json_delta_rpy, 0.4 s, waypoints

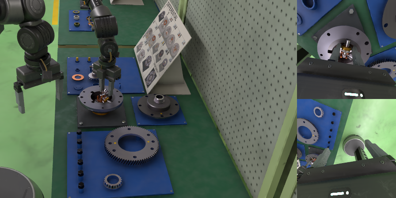R 420 -360 312, 0 0 -100, -73 -69 0, 110. L 563 81 87, 0 0 -100, 84 -55 0, 35. Base. Camera 707 -1318 987, 2 83 -55, 100 3 9

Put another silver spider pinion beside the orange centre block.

{"right": {"position": {"x": -0.3, "y": 0.2, "z": 0.3}}, "left": {"position": {"x": -0.1, "y": 0.2, "z": -3.4}, "rotation": {"roll": 0.0, "pitch": -0.1, "yaw": -0.5}, "grip": 0.28}, "base": {"forward": 0.1, "left": 0.0, "turn_left": 0.0}}
